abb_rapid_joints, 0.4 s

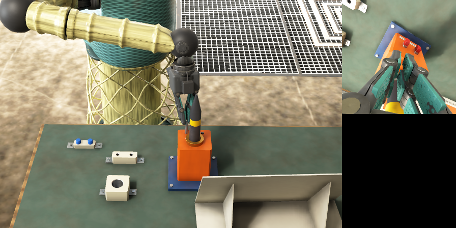R joints 112 22 77 98 98 79 -108, 753 69 194, 21 0 -98, -5 100 -1, 7. Torso joints 551. Base. Camera 1971 -217 1201, -77 15 -62, 19 98 0
MoveAbsJ [111.7,21.5,76.7,98.4,97.7,79.0,-107.7], vmax, fine, tool0;
g_MoveTo 6.8;
Set_torso [550.5];
Set_base [0.0,0.0,0.0];

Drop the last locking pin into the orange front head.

MoveAbsJ [109.3,21.6,75.9,99.0,95.6,77.4,-106.9], vmax, fine, tool0;
g_MoveTo 18.0;
Set_base [0.1,0.0,0.0];
